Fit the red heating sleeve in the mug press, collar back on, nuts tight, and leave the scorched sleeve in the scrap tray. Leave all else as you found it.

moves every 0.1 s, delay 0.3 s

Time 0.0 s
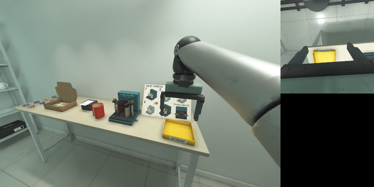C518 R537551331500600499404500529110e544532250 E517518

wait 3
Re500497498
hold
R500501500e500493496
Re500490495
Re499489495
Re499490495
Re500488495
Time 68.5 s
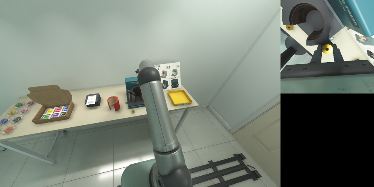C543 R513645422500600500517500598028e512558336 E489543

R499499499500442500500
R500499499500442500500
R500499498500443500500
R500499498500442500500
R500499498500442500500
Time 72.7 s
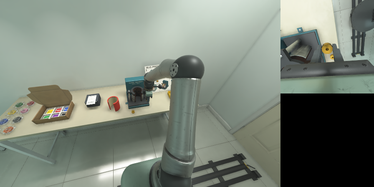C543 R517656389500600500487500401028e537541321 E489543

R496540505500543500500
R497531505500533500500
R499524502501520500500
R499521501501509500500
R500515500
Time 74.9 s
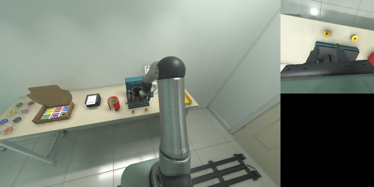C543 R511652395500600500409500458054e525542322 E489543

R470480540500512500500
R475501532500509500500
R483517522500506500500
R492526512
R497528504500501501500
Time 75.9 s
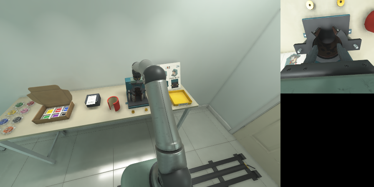C543 R494648418500600499402500479053e515557336 E489543

R500500500
hold
R500500500500500500505
hold
hold
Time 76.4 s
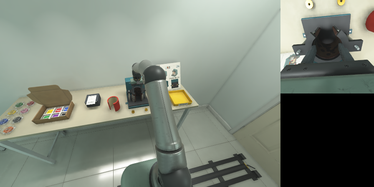C543 R494649418500600500402500479062e515557336 E489543

hold
R500491500
R500482500
R501477499
R504477498500499500500
R514481493500496500500
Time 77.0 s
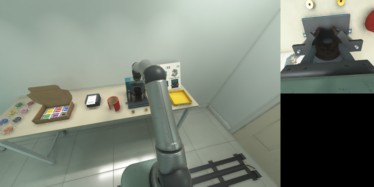C543 R494645418500600500402500479064e515556335 E489543

R526486486500494500500
R541493479500491500500
R553499474500487500500
R558502472499486500500
R556505473499486500500
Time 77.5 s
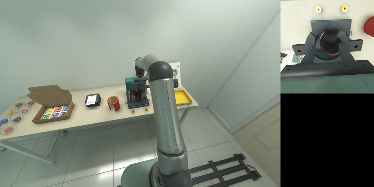C543 R506636412500600501405500470064e522547328 E489543

R551516481500487500500
R546529491500488499500
R538542504500489499500
R530551512500491500500
R526556516500492500500
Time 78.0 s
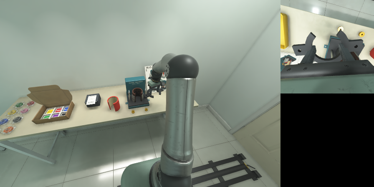C543 R535644401500600500416500446064e536541321 E489543

R524556517500493500500
R518552513500495500500
R512547509501496500500
R506534505
R502521502
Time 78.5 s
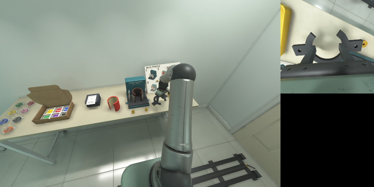C543 R549674408499600499425499434064e545558337 E489543

R500513500
R499509500
R500505500
hold
R500500500
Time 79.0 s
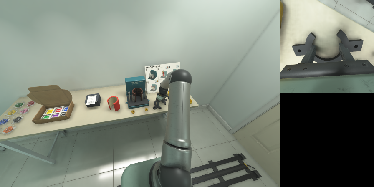C543 R551686409499600500426499433064e547565343 E489543

hold
R500500500500500500497
hold
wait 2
R500500500500500500494
hold
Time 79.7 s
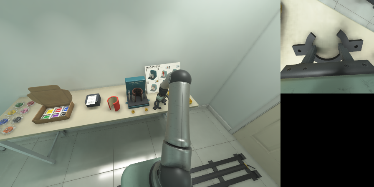C543 R551686409499600500426499433061e547566343 E489543

hold
hold
R499486500
R495471499500502500500
R482461496500508500500
R468457494500514500475
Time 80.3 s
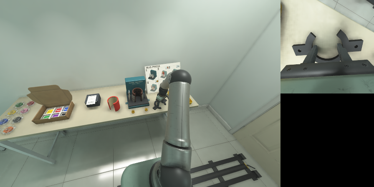C543 R551684409499600500426499433055e546564342 E489543

R458454493500518500500
R454453492499520500500
R452453492499521500500
R451454492499521500500
R450457496499521500500
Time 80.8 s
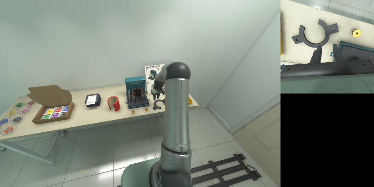C543 R533660406499600501410500456030e534549331 E489543

R448461504500521500500
R446469516500521500500
R446478526499521500500
R449488531499519500500
R456498530500516500500
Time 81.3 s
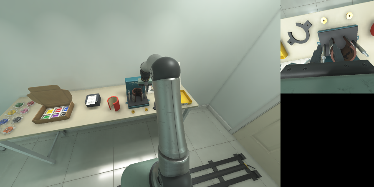C543 R504637407500600501400500495030e519544324 E489543

R469516522500511501500
R482534514500507501500
R493541507501503500500
R498539502
R500528500
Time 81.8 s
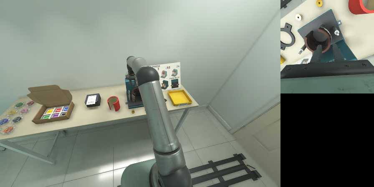C543 R484641420500600499402500522030e507560336 E489543

R501517500
R501509499
R500503500500500500470
hold
hold
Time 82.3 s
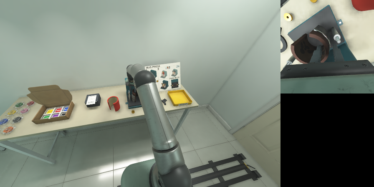C543 R483655420500600500403500522030e506564338 E489543

hold
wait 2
R500488500
R500474500
R500461499
R500455500
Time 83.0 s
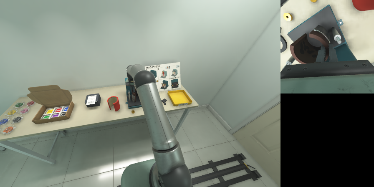C543 R483654420500600500402501522009e506564338 E489543

R500451500
R500451500
R500452500
R502455500
R508457501500499500500
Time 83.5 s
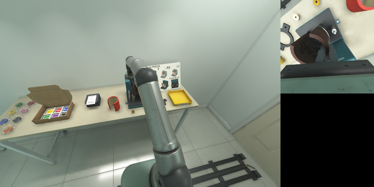C543 R483631420500600500403500522009e508558334 E489543

R517463501500498500500
R532478502500497500500
R546494502500496500500
R555506502500495500500
R559513502500495499500
